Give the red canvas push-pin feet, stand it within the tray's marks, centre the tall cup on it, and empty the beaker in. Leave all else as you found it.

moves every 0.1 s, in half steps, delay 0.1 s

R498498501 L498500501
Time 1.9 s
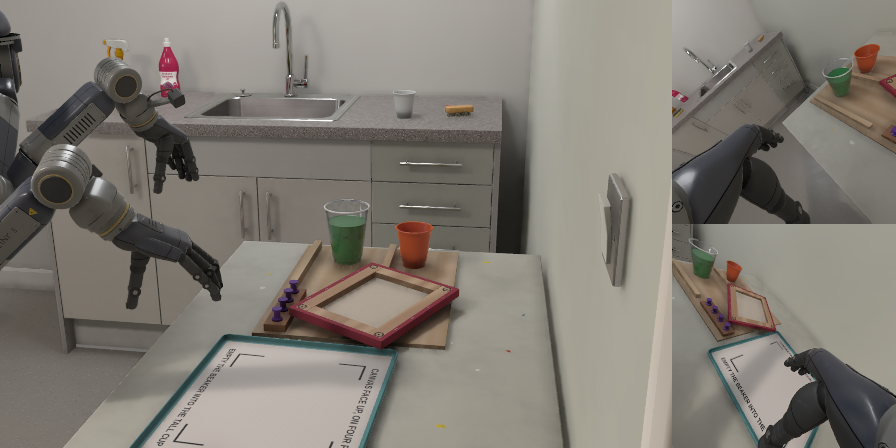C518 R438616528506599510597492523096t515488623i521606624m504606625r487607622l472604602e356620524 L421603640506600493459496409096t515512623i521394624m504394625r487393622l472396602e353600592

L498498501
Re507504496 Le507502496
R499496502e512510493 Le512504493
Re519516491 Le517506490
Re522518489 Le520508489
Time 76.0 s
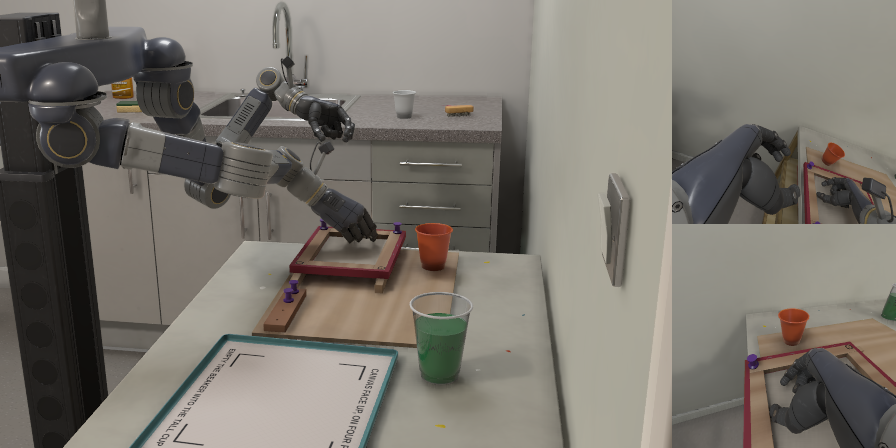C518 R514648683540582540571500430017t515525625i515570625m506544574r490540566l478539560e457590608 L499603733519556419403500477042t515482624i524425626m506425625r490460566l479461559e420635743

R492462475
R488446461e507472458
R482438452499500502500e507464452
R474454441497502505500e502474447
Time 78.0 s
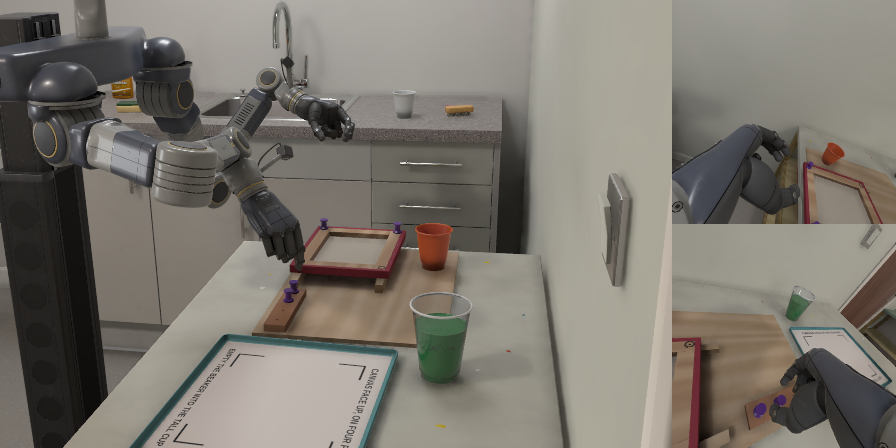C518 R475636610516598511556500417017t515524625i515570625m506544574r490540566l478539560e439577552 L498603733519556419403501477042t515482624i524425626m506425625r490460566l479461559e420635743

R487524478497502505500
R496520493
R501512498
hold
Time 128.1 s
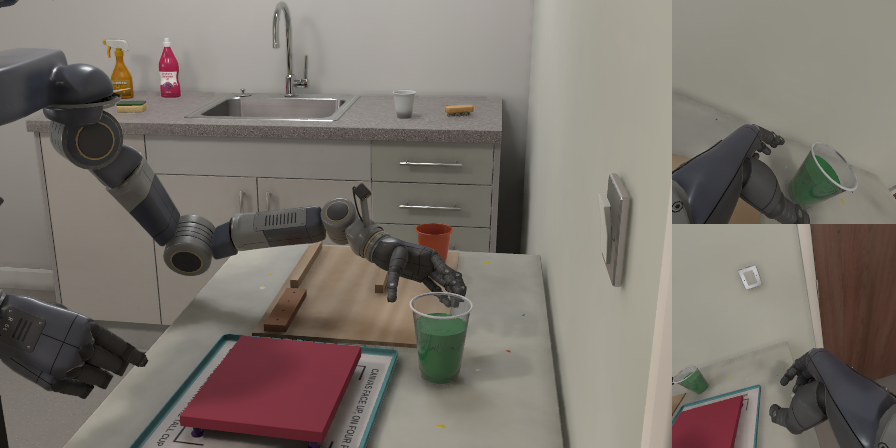C518 R440599449548562562579500438018t515524624i515570625m507544574r490540566l478539559e325605441 L535634568512541409401501487096t515512623i521399626m504394625r488397622l472403606e428632626

hold
Ll500494497
Ll499496498
Lt500497501i500499500m500504500r500503500l499500500
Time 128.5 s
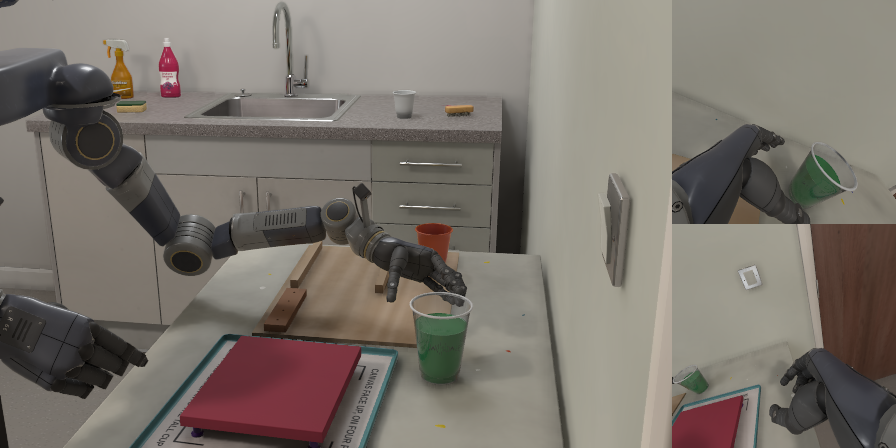C518 R440599449548562562579500438018t515524624i515570625m507544574r490540566l478539559e325605441 L535634568512541410401501487096t515512623i521399626m504393626r488393622l472398603e428632626

L500502494
L500508485l500501501
L500516469i500499500
L502524455
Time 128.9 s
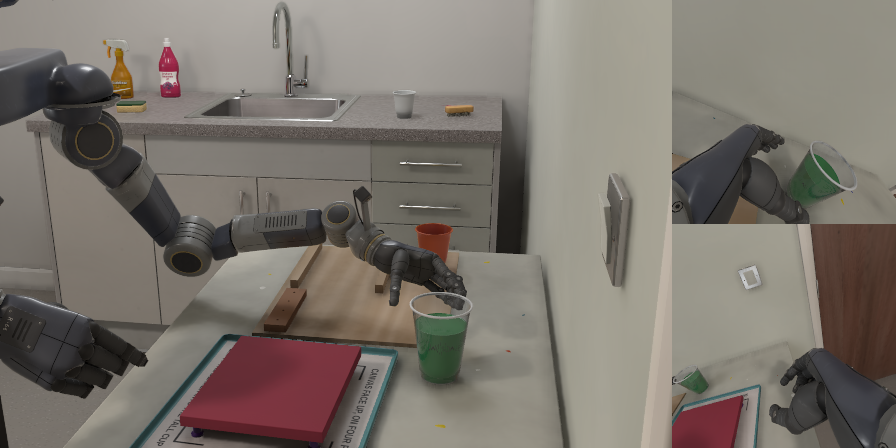C518 R440599449548562562579500438018t515524624i515570625m507544574r490540566l478539559e325605441 L536636565512541410401501487096t515510624i521398625m504397625r488396622l471398603e428632625

L503524449
L504520447499498502500
L503516451
L504510455e516494488
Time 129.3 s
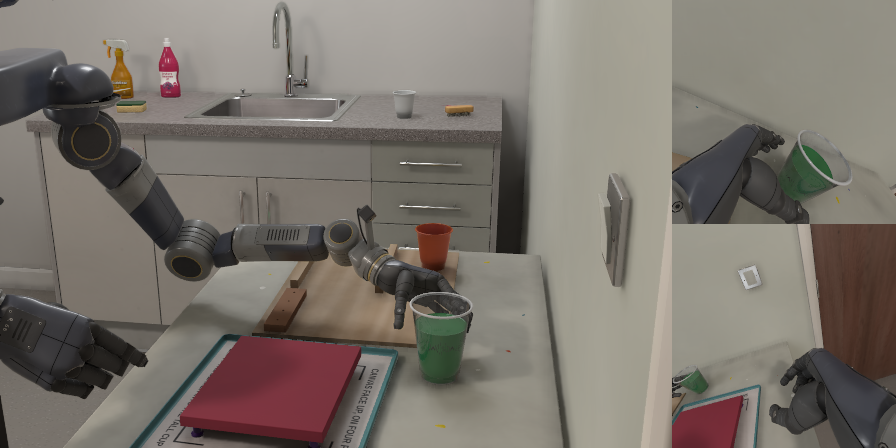C518 R441599449548562562579500438018t515524624i515570625m507544574r490540566l478539559e325605441 L537641554512541409401499487096t515509624i521399626m504397626r488396622l472399604e430632621

L504504462e515494492
L503500468e513494489
L502500478e508496492
L499500487
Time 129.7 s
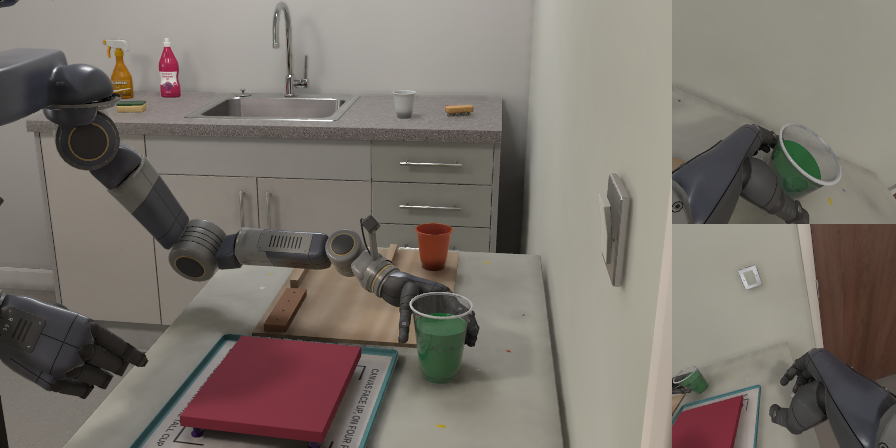C518 R440599449548562562579500438018t515524624i515570625m507544574r490540566l478539559e325605441 L538642545512541409401500487096t515509624i521399626m504397626r488396622l472399604e433631618

L499500496
hold
hold
Lt500497501m500501500r500501500l500502501
Lt500493501i500502500m500504500r500504500l500504502
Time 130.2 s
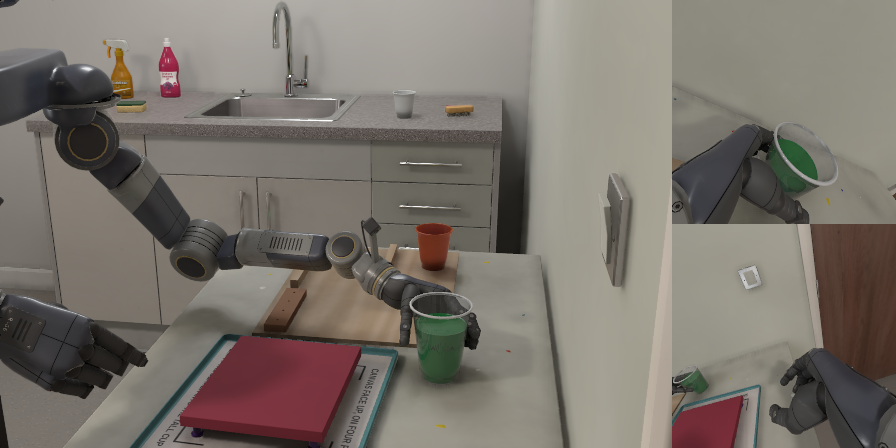C518 R440599449548562562579500438018t515524624i515570625m507544574r490540566l478539559e325605441 L538642544512541410401500487096t515509624i521399626m504397626r488396622l472399604e434631617

Lm500504500l500504502
Lt500496500i500497499m500505500r500504500l500505502
Lt500498500m500505500r500504500l500504502
Lt500497500m500505500r500504500
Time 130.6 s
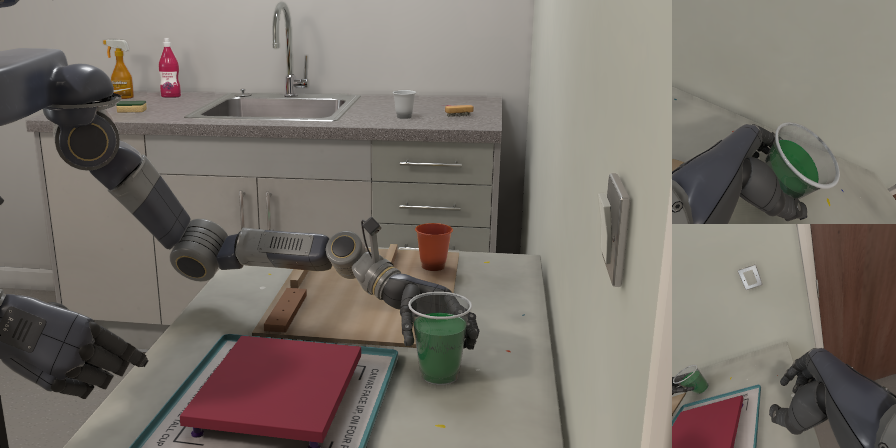C518 R441599449548562562579500438018t515524624i515570625m507544574r490540566l478539559e325605441 L538642544512541410401500487086t515502625i520399626m504403625r488402622l472406608e434631617

Lm500505500r500504500l500507502
Lt500497500m500505500r500504500l501508501
Lt500498500m500505500r499504500
Lt500498500m500501500r499504500l500505500
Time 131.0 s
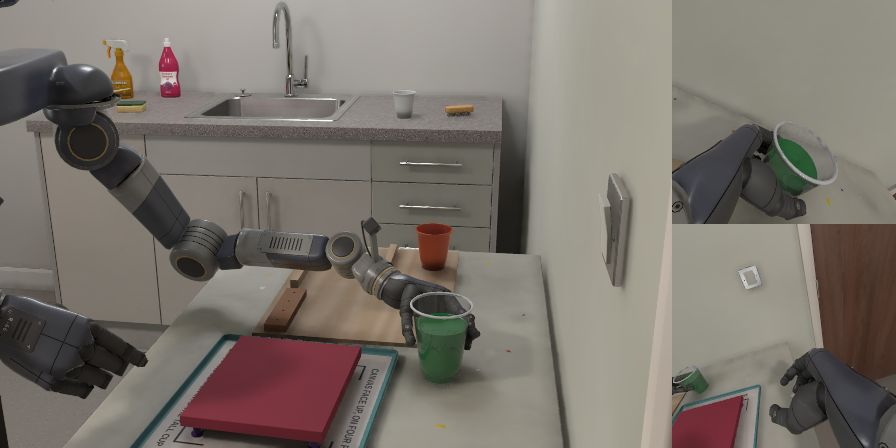C518 R441599449548562562579500438018t515524624i515570625m507544574r490540566l478539559e325605441 L538642544512541410401500487080t515498625i520398625m504409626r488407622l473415609e434631617

Lt500498500m500499500r500504500l500505500
Lr500505500l500505500
Lt500498500r500505500l500505500
Lr500505500l500505500
Lt500502500r500495500l500503500
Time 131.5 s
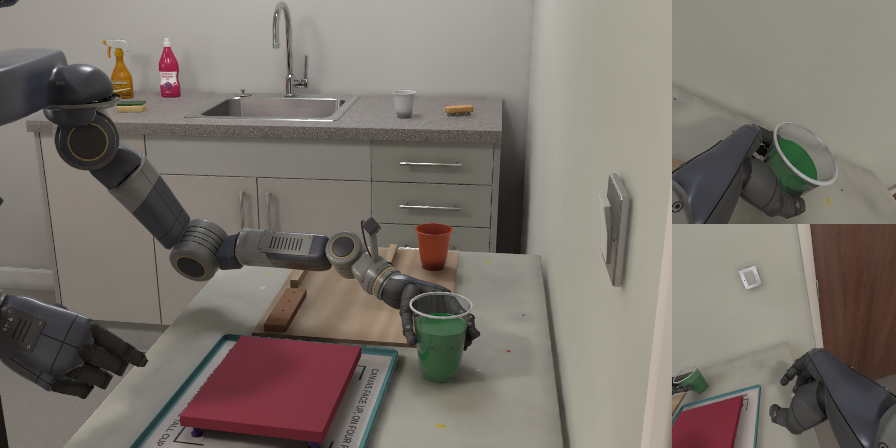C518 R440599449549562562579500438018t515524624i515570625m507544574r490540566l478539559e325605441 L538642544512541410401500487079t515497625i520398625m504408625r487412622l473422609e434631617

Lt500495500i500502501m500502500l500483498
Lt500487500i500505501m500504499
Lt501482500i500507502m500505500r501500500
L499498502r500502500
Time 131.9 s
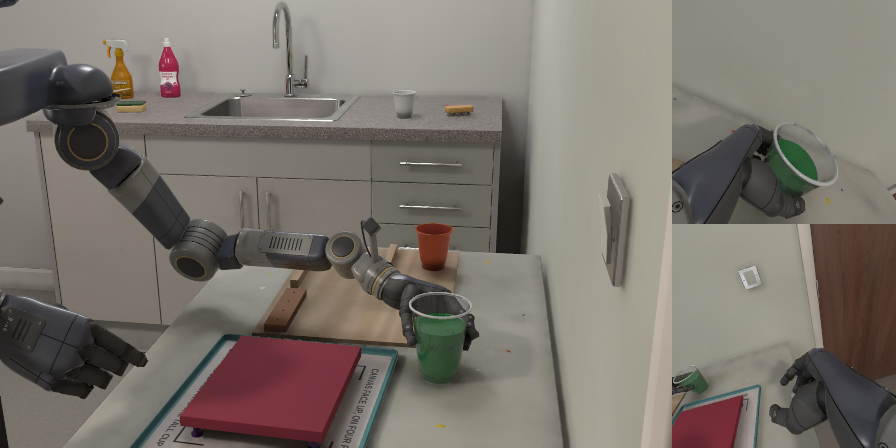C518 R440599449549562562579500438018t515524624i515570625m507544574r490540566l478539559e325605441 L538642544512541410401500487074t515495625i520401626m504409625r487407622l472407608e434631617

Lt501484499i500507501m500508500l500502501
Lr500502500
Lr500502500
L499494502i500504501
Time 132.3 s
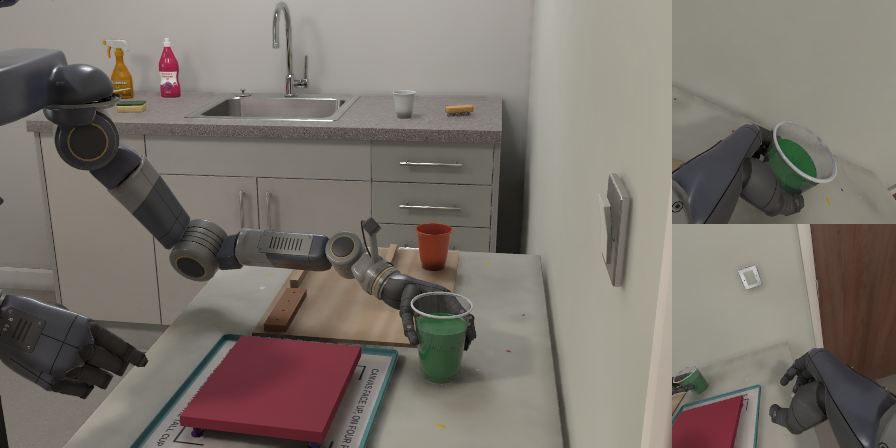C518 R440599449548562562579500438018t515524624i515570625m507544574r490540566l478539559e325605441 L538642544512541410401500487071t515493625i520404627m504409625r488410622l472408608e434631617

L498490501
L498484501
L494476500
L490470499
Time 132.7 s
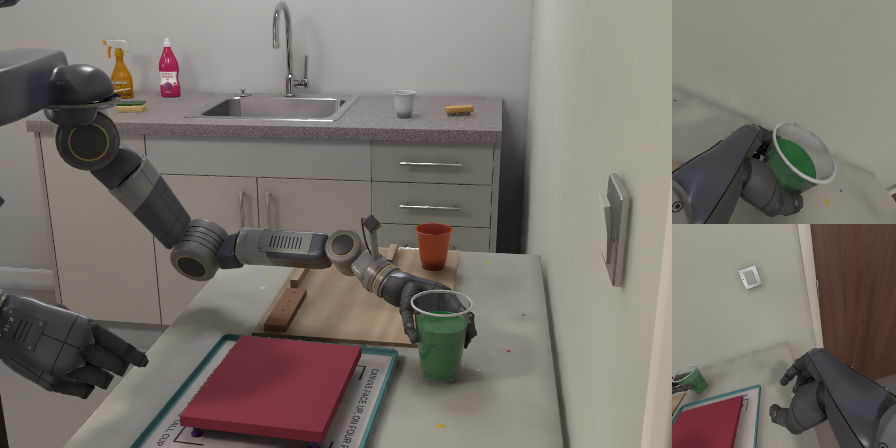C518 R441599449548562562579500438018t515524624i515570625m507544574r490540566l478539559e325605441 L538640544512541410401499487071t514493625i520403627m503409625r487410622l472408608e434631618

L480464497499502498500
L472464495499504498500
L463464492500506500500
L454466488500506500500
